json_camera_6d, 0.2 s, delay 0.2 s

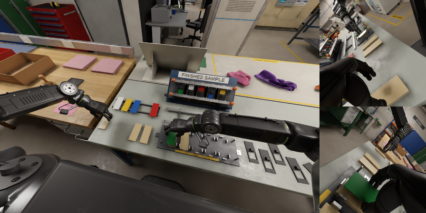R 64 136 530, -16 55 82, -96 -28 0, 35, tips 13 16 104, 20 64 105, 5 64 105, -9 35 47, -18 35 43. L -305 63 586, 0 62 79, -99 -11 9, 49, tips 13 -8 104, 20 -70 105, 5 -71 106, -8 -34 56, -18 -32 50. Base. Camera 1427, 0 -62 -79
{"right": {"position": [0.064, 0.136, 0.530], "rotation": [-0.227, 0.785, -0.576, -0.960, -0.279, -0.001], "gripper": 0.035, "thumb": [0.013, 0.016, 0.104], "index": [0.020, 0.064, 0.105], "middle": [0.005, 0.064, 0.105], "ring": [-0.009, 0.035, 0.047], "little": [-0.018, 0.035, 0.043]}, "left": {"position": [-0.305, 0.063, 0.586], "rotation": [-0.136, 0.779, -0.612, -0.991, -0.105, 0.087], "gripper": 0.049, "thumb": [0.013, -0.008, 0.104], "index": [0.020, -0.070, 0.105], "middle": [0.005, -0.071, 0.106], "ring": [-0.008, -0.034, 0.056], "little": [-0.018, -0.032, 0.050]}, "base": [0.000, 0.000, 0.000]}

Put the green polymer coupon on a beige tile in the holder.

{"right": {"position": [0.066, 0.143, 0.538], "rotation": [-0.226, 0.786, -0.575, -0.960, -0.280, -0.005], "gripper": 0.021, "thumb": [0.014, 0.030, 0.101], "index": [0.019, 0.058, 0.104], "middle": [0.005, 0.056, 0.103], "ring": [-0.009, 0.035, 0.047], "little": [-0.018, 0.035, 0.042]}, "left": {"position": [-0.311, 0.071, 0.601], "rotation": [-0.171, 0.779, -0.604, -0.985, -0.138, 0.101], "gripper": 0.050, "thumb": [0.013, -0.009, 0.104], "index": [0.020, -0.071, 0.105], "middle": [0.005, -0.071, 0.105], "ring": [-0.009, -0.034, 0.055], "little": [-0.018, -0.032, 0.050]}, "base": [0.000, 0.000, 0.000]}
